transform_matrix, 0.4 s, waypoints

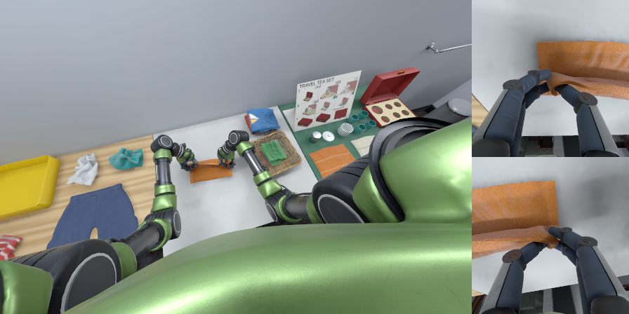R 447 -69 832, -18 0 -98, -19 -98 4, 0, tips 0 -6 145, 12 5 146, -12 7 147. L 491 134 837, -14 0 -99, -11 -99 2, 0, tips 0 6 146, 12 -7 147, -12 -5 146. Base. Camera 93 -16 1682, 42 -12 -90, -27 -96 0
right matrix: 0.965 -0.189 -0.183 0.447 -0.192 -0.981 -0.002 -0.069 -0.180 0.037 -0.983 0.832; gripper: 0.000; thumb: 0.000 -0.006 0.145; index: 0.012 0.005 0.146; middle: -0.012 0.007 0.147
left matrix: 0.984 -0.106 -0.144 0.491 -0.107 -0.994 -0.001 0.134 -0.143 0.016 -0.990 0.837; gripper: 0.000; thumb: 0.000 0.006 0.146; index: 0.012 -0.007 0.147; middle: -0.012 -0.005 0.146
base: 0.000 0.000 0.000

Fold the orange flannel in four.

right matrix: 0.944 -0.190 -0.272 0.469 -0.198 -0.980 -0.003 -0.073 -0.266 0.056 -0.962 0.823; thumb: 0.000 0.022 0.127; index: 0.012 -0.016 0.134; middle: -0.012 -0.016 0.135
left matrix: 0.972 -0.108 -0.207 0.511 -0.110 -0.994 -0.001 0.134 -0.205 0.024 -0.978 0.825; thumb: 0.000 -0.024 0.127; index: 0.012 0.018 0.134; middle: -0.012 0.016 0.134
